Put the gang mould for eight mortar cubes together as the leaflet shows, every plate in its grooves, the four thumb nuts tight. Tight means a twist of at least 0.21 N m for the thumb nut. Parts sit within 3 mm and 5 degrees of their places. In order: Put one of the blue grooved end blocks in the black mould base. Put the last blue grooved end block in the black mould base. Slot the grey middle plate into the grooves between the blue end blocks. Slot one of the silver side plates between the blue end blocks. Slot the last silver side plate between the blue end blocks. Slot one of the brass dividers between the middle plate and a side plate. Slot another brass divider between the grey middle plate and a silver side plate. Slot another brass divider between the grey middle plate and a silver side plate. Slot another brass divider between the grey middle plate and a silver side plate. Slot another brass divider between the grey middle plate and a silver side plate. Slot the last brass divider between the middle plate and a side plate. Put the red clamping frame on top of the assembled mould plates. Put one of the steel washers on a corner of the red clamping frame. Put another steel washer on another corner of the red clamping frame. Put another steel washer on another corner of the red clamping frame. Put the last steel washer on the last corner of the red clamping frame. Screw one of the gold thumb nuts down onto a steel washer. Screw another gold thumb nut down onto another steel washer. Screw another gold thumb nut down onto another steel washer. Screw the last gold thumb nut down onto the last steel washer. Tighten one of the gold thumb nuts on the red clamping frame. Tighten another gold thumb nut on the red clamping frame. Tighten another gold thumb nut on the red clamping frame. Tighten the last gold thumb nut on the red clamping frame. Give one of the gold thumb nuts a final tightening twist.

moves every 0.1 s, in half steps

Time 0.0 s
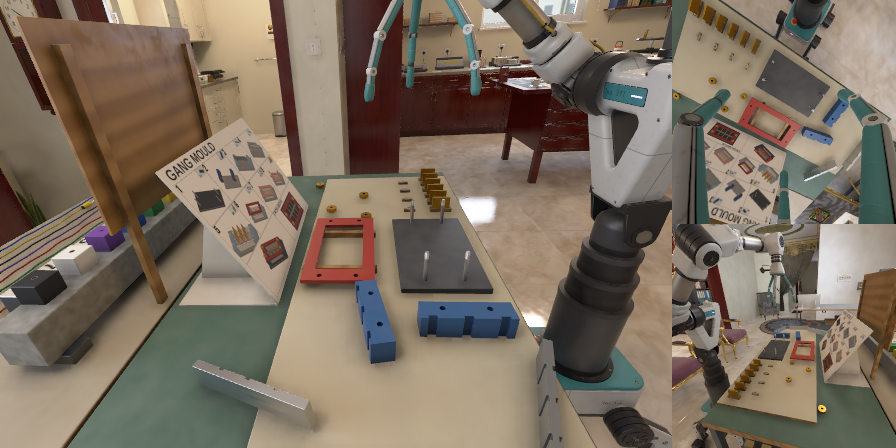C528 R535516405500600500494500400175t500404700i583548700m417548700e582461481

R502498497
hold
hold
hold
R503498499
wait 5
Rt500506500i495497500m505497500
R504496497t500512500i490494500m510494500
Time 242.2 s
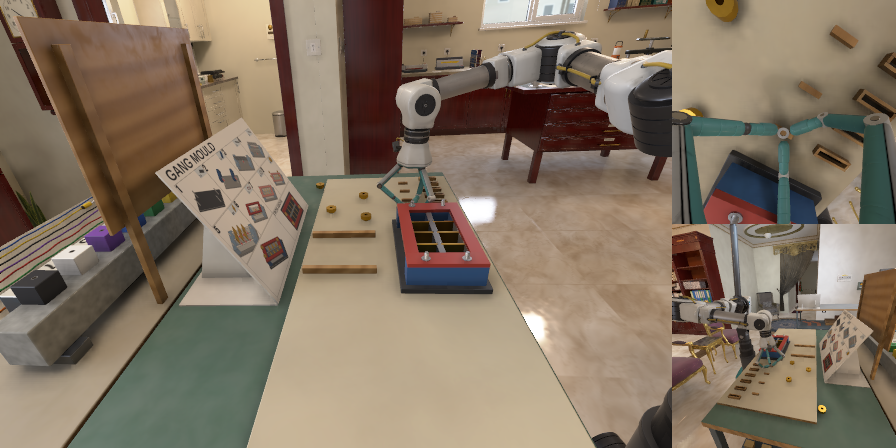C528 R544601451496600501600504491020t500484667i514508667m486508668e632511469

Rt500505500i496497500m504498500
Rt500505500i496498500m504497500
Rt500505500i499500500m500499500
Rt500501500
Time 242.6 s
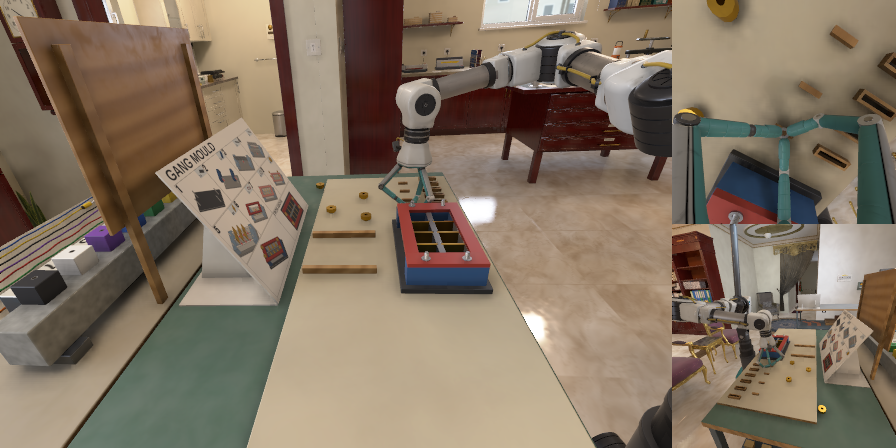C528 R544601450496600501600504491009t500490668i510505668m490506668e632511469

Rt500503498i495497497m505497497
Rt500505496i491494494m509495494
Rt500508494i488493492m512493492
Rt500508495i488493493
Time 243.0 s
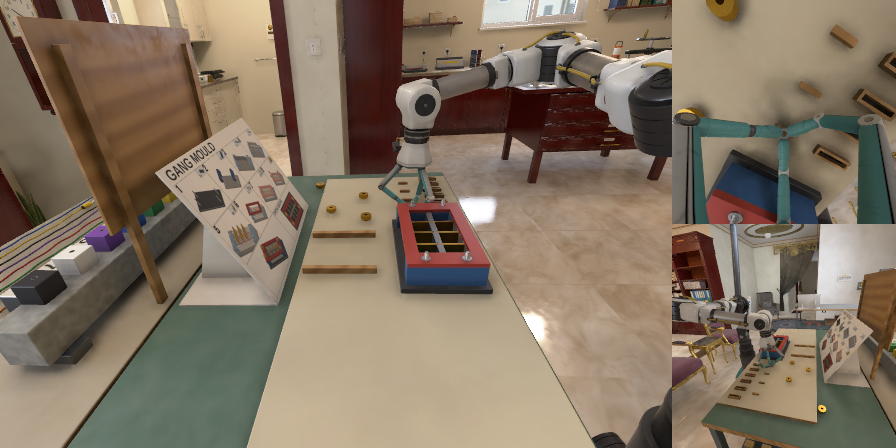C528 R544601450496600501600504491009t500491667i510506668m490505668e632511469

Rm512494493
hold
Ri489493493
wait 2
R503484499
R503468499
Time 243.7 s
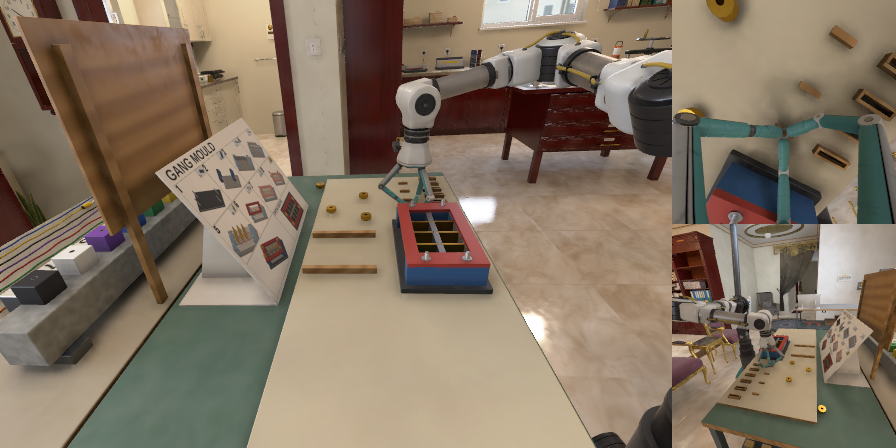C528 R544601451496600501600504491009t500491667i510506668m490505668e632511469

R502442497
R505422491e512502500
R512408482
R522406469m513495493
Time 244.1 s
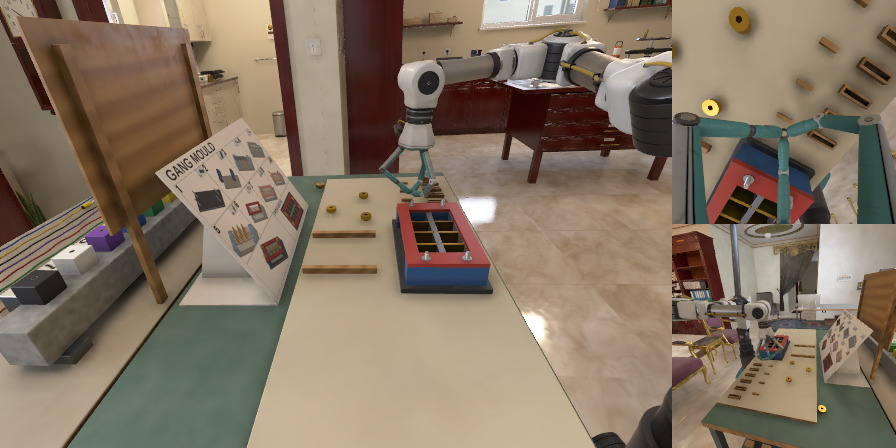C528 R544588449496600501600504491009t500491667i510506668m490505668e634511468

R533420450500500500500
R542440434
R551466421
R554484416
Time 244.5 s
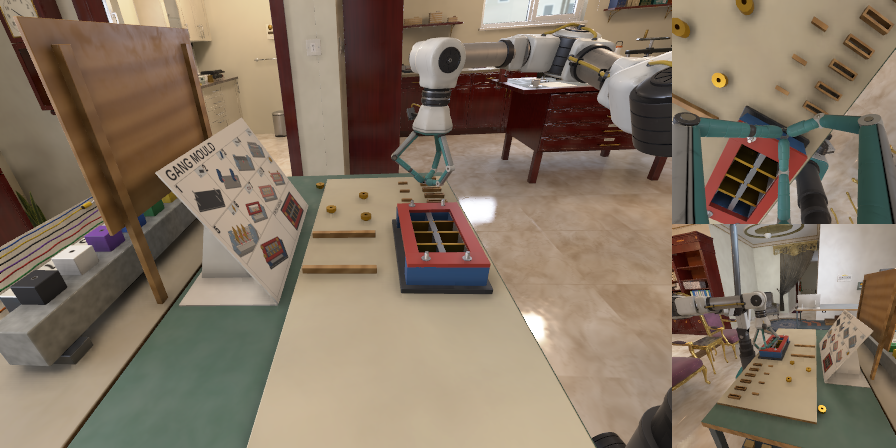C528 R551579438496600501600505491009t500491667i510506668m490506668e638509468

R552500419
R543510432497500501500e518500496
R531518453
R518524471
